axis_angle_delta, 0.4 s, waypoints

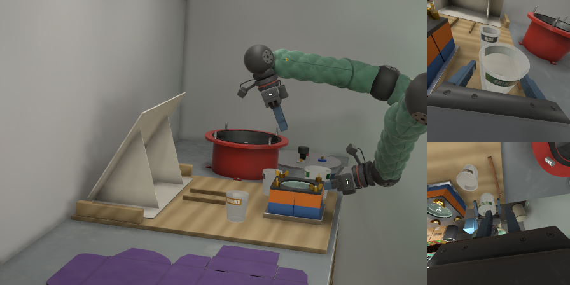R 683 -542 203, -40 13 -91, -31 -95 0, 28. L 603 -451 51, 82 -47 -32, -50 -87 0, 94. Base. Camera 1301 1446 576, -20 -96 -21, -98 19 7

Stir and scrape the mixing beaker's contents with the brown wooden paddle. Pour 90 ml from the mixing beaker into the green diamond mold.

right position: 0.0 0.0 0.0
left position: 0.0 0.1 0.8; rotation: -0.47 -0.87 0.14 0.1; gripper: 9.4
base: 0.0 0.0 0.0
